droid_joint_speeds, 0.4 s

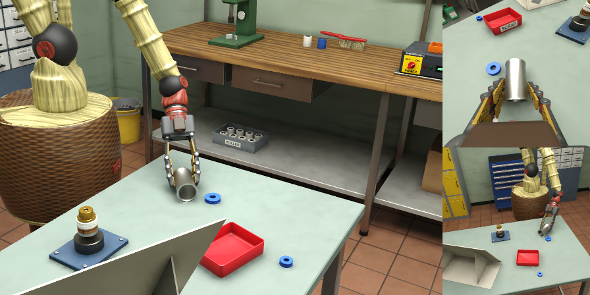R joints -2 -25 92 86 -79 39 138, 462 -157 33, 27 -61 -75, -92 -40 -1, 53. Torso joints 268. Camera 789 -1364 704, -17 89 -42, 98 19 2

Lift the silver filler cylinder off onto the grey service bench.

[0.00, -0.01, 0.00, 0.01, 0.00, 0.00, 0.00, 0.67, 0.000]
